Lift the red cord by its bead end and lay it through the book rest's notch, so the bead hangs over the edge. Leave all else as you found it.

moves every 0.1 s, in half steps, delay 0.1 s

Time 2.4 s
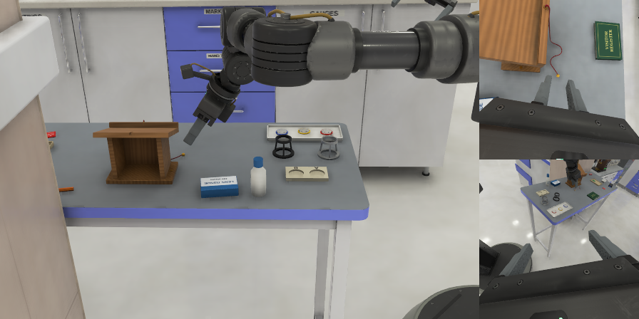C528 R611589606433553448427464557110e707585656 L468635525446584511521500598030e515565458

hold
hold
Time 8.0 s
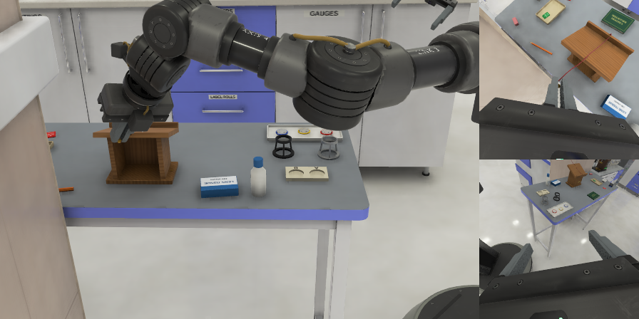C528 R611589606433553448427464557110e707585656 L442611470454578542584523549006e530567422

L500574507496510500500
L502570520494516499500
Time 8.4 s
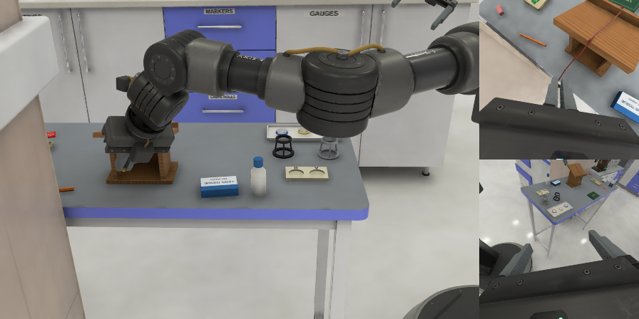C528 R611589606433553448427464557110e707585656 L442624473458580542588524541006e530568422

L502552549489524498500
L501540554489522498500
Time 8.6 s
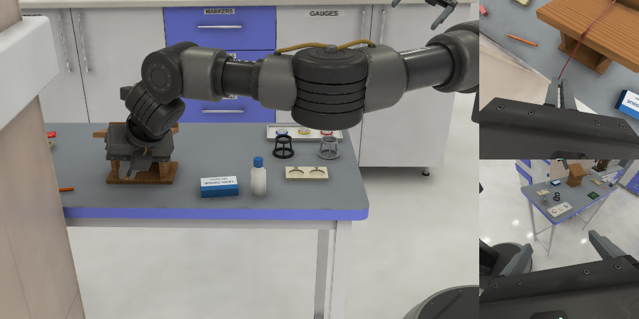C528 R611589606433553448427464557110e707585656 L442631478463583543592526530006e526567428

L502528549491518499500
L502518540496510500500
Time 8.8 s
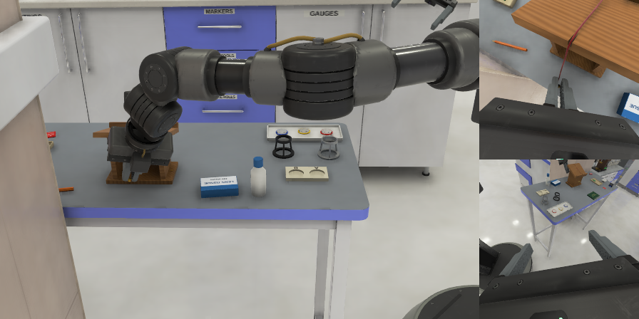C528 R611589606433553448427464557110e707585656 L442634483466584542593526524006e525567431

L503510527497506501500
L501502514
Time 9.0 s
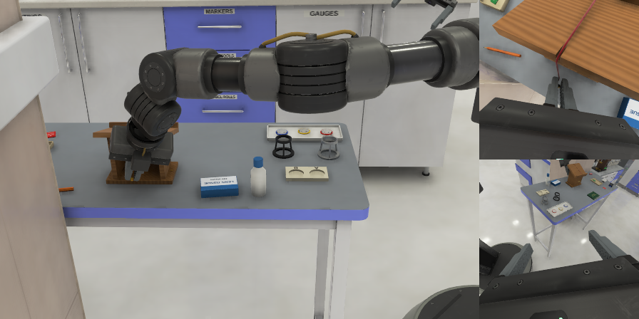C528 R611589606433553448427464557110e707585656 L442636486467585542594526521006e523566434

L500500504
hold
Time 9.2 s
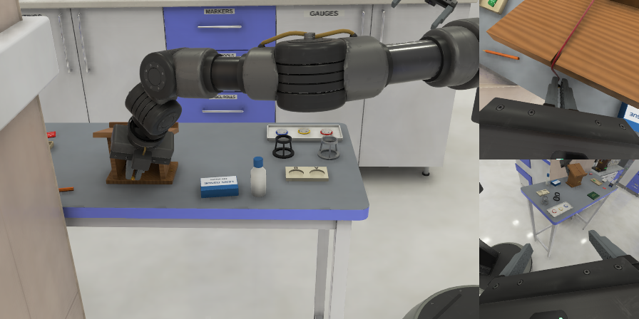C528 R611589606433553448427464557110e707585656 L442636487467585542594527520006e522566435

hold
hold
L500498500500500500539
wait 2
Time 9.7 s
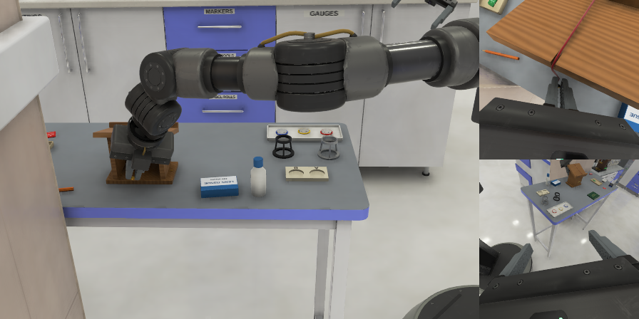C528 R611589606433553448427464557110e707585656 L442636487467585542594527520006e522566435

hold
hold
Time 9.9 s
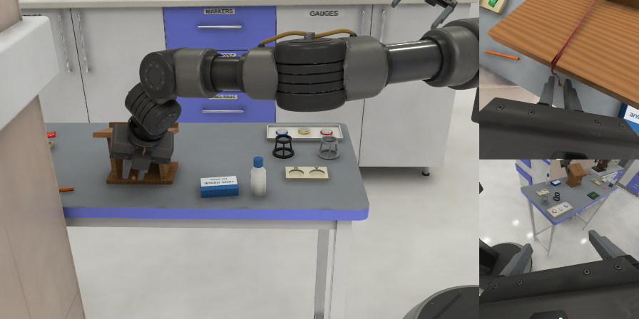C528 R611589606433553448427464557110e707585656 L442636487467585542594527520026e522566435

hold
L503496495
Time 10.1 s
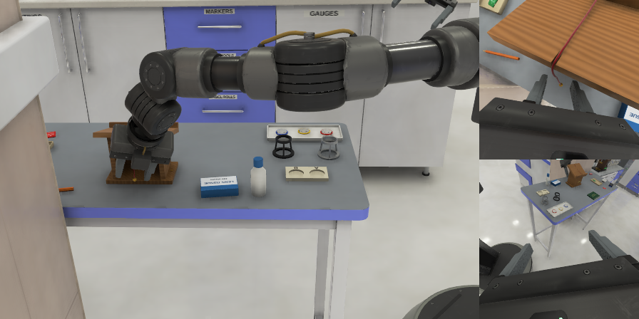C528 R611589606433553448427464557110e707585656 L442636488467585542594527520045e522566435

L507488488
L515472478500498500500
